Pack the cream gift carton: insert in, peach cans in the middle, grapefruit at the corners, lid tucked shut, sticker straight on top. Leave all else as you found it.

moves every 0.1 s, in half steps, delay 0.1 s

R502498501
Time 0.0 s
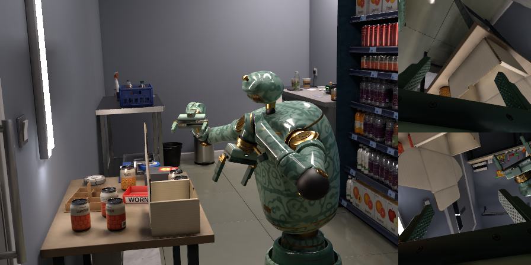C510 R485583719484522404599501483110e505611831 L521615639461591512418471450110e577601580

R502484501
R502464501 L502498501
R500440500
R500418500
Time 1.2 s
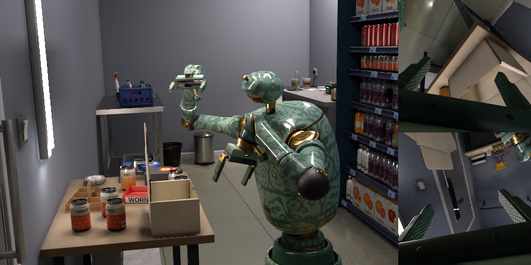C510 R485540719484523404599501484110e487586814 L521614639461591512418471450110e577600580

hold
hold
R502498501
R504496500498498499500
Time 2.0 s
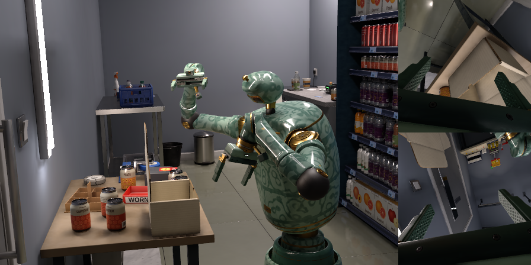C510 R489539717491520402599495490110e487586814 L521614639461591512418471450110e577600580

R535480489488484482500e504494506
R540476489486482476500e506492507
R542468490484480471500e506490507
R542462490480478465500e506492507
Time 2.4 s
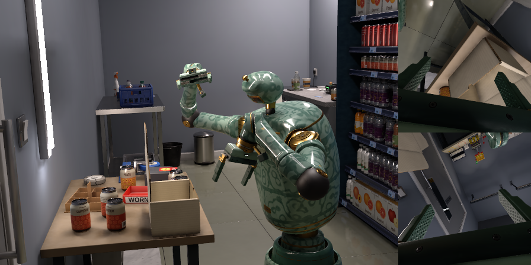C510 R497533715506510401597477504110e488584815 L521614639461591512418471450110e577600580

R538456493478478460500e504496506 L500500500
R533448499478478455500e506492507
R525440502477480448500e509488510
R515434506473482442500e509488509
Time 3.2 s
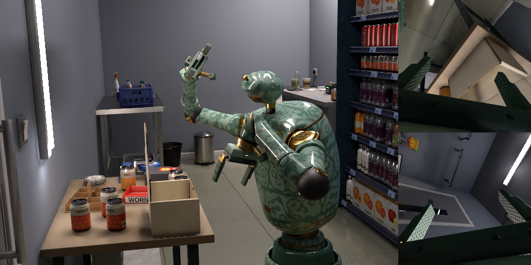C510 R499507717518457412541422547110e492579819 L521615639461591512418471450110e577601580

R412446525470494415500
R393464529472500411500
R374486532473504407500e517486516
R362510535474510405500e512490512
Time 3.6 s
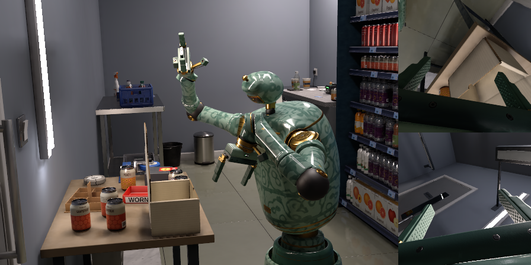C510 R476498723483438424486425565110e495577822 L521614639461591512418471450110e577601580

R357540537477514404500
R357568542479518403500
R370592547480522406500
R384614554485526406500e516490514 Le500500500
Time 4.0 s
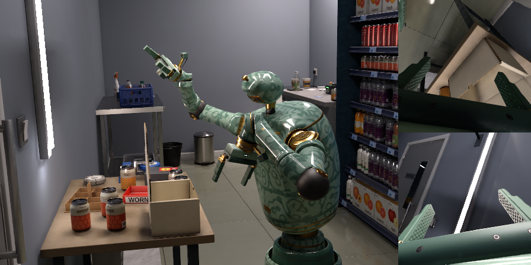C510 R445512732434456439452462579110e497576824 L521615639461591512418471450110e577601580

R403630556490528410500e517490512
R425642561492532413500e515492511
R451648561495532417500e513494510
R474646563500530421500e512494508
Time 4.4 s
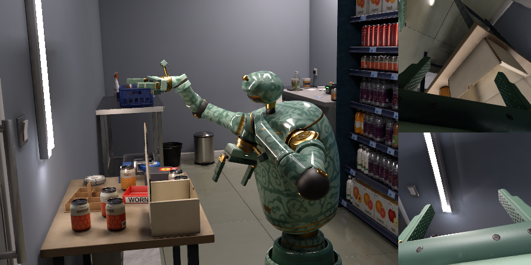C510 R428543745409505458458499591110e500575827 L521615639461591512418471450110e577601581

R495638561504528427500e513494510
R513630560506528433500
R527616558508526438500
R537602556510522443500
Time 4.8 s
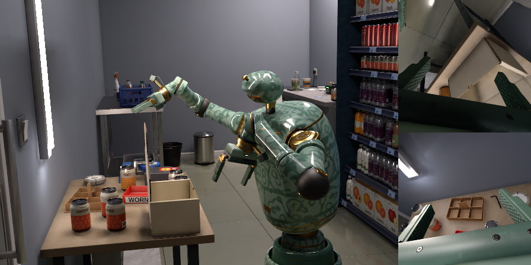C510 R430571758417551477481512597110e503575830 L521614639461591512418471450110e577601581

R542590554513520447500
R544576548512516453500
R543560541512512459500
R541548536511510465500
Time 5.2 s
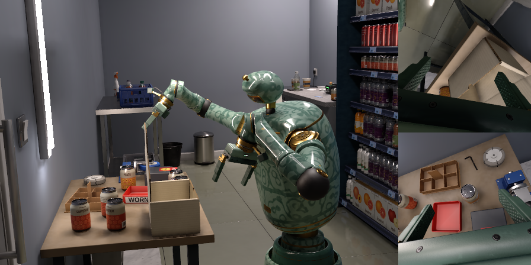C510 R439589769438578491496508600110e505575831 L521615639461591512418471450110e577601581

R536538531510508472500
R532530527509506475500
R528524521507506479500
R521516516506504485500
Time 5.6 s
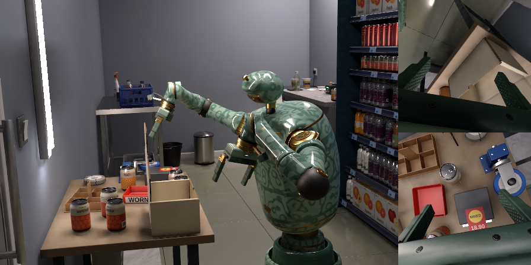C510 R446596775454589499503502600110e506575832 L521614639461591512418471450110e577601581

R513508510504502491500
R507504505
R504502502
hold
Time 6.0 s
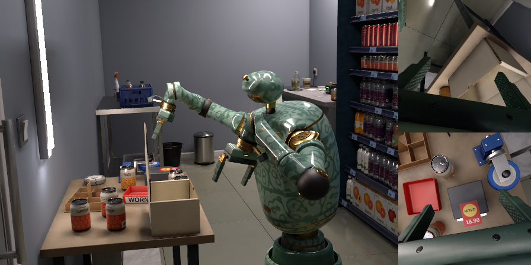C510 R448598776458591501504500600110e506575832 L521615639461591512418471450110e577601581

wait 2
R502494501 L502496501
R502484501e503486499 L502486501e506482501
R503474499e504476500 L502474501e513470501
R504464500e505468498 L504464500499500502500e514462504
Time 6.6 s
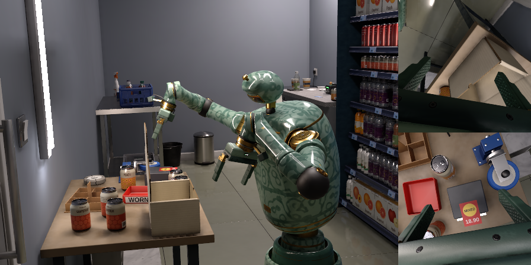C510 R448595776458591501503500600110e506572832 L521612639461591512418471450110e579597581

R504458502e505464498 L504460502e511458505
R502450501e506458496 L502450501e511450505
R502446501499500502500e506454496 L502446501e508448506
R502450501e506456496 L502452501e508454506
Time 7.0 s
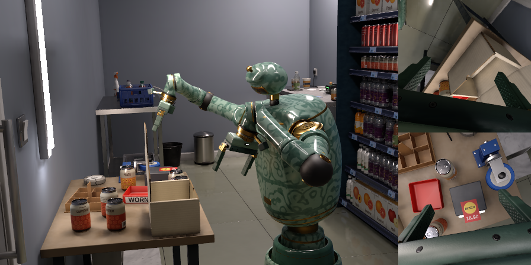C510 R448585776457591501503500600110e508563831 L522602639460591511418471450110e581586582

R502458501e506458496 L500458500e510458507
R500458500e506456496 L500456500e510456507
R500454500e506452496 L502454501e510454507
R502456501e506454496 L502456501e510456507
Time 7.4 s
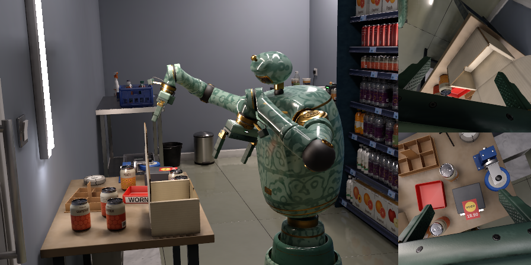C510 R448575776457590501503501600110e509553831 L522592639461591512418471450110e583576583

R503458499e506454496 L500458500e510456507
R500454500e506452496 L500454500e508454506
R500454500e504454495 L500452500e508454506
R500456500e504456495 L502456501e508456506
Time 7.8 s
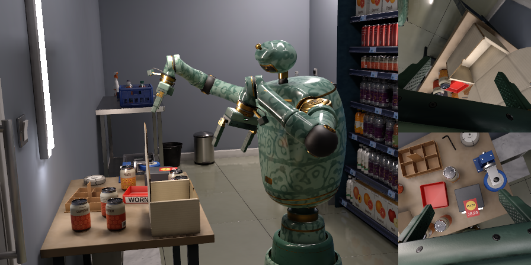C510 R448565776457590501503501600110e510543830 L522582639461591512418471451110e585566585

R500456500e506454496 L500456500e508456506
R502456501500500500500e506454496 L500456500e508454506
R502456501e504454495 L500456500e508454506
R500454500e504454495 L500454500e507454505
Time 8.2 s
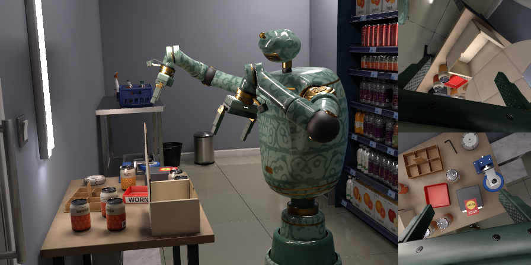C510 R448556776457590501504500600110e512533829 L522573639461591512418471451110e586556586

R499456497e502456495 L500456500e507456505
R498456499500500500500e504456495 L500456500e507456505
R500462500e503458497 L500460500e507456503
R500466500e503462497 L500466500e507460503
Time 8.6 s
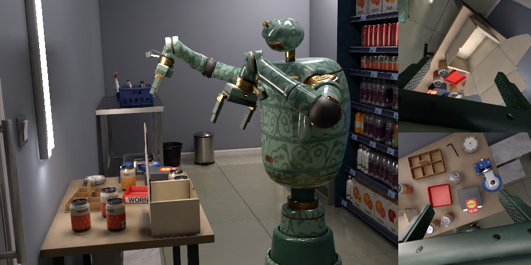C510 R448546776457590501503500600110e512523828 L521563639461591512418471451110e587546587

R500474500e503470499 L500474500e507468503
R500486500e501484498 L500486500e505482502
R500496500500500500500
hold
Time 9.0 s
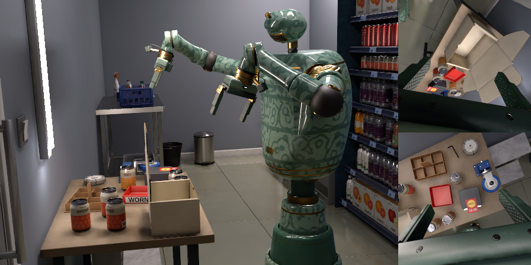C510 R448542776458591501503500600110e513519828 L521559639461591512418471450110e589542588

hold
hold
hold
hold
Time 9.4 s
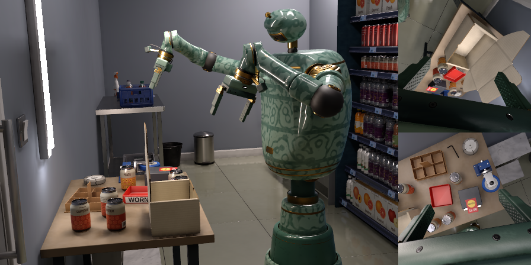C510 R448542776458591501503500600110e513519828 L521559639461591512418471450110e589542587

B503498504
B507494509
B511490515
B515487520
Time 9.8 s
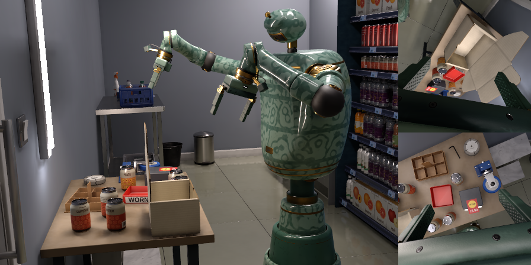C510 R445542774457590501502500600110e507519827 L521559638460591511419471449110e589542589

B518485525
B521483529
B525481533
B527479535
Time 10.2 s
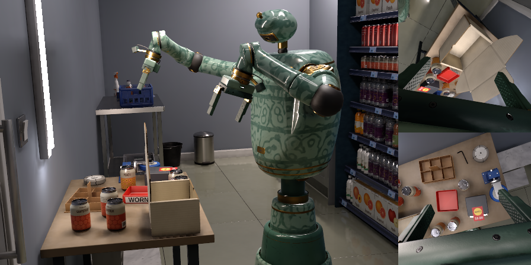C510 R431542765458591497493500600110e487519822 L518559636460591508424471443110e590542592

B527478537
B528477538
B528478537
B527478536
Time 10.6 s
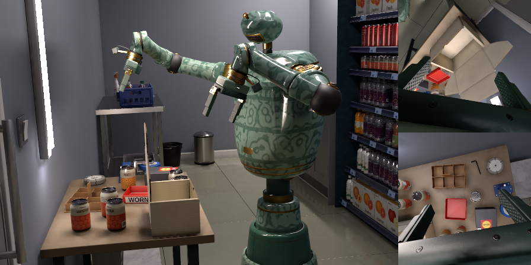C510 R412542751458591492482500598110e462519814 L513559632459591503430471434110e590542597

B526479534
R502498501 B524481532
B521484528
B517486523
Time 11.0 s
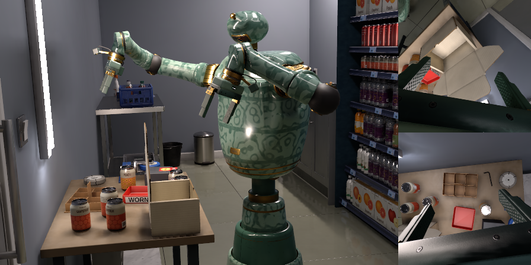C510 R397542736460591488472500596110e441519804 L509559628459591499438471428110e590542601

B513488519
B510492514
B506495508
hold
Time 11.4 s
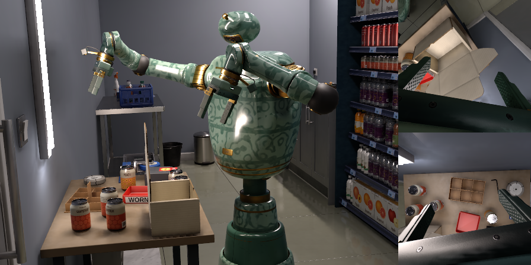C510 R390542728460591486467500595110e432519799 L508559626459591497441471424110e589542603

hold
L504498502
hold
hold
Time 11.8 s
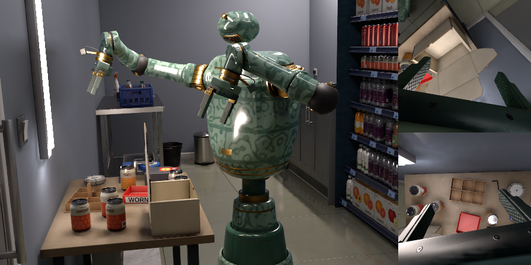C510 R390542728460591486467500594110e432519799 L508559626459591497442471424110e590542603

hold
hold
R500516500503494499493
R497538497507486499481
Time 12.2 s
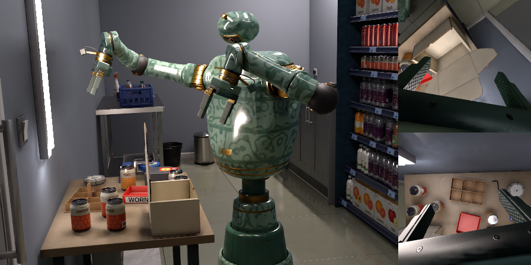C510 R390542728460591486467500594109e432520799 L508559626459591497442471424110e589542603

R495558496509478500500
R496572494512472499487
R496578494513468499500
R494580493513468499487
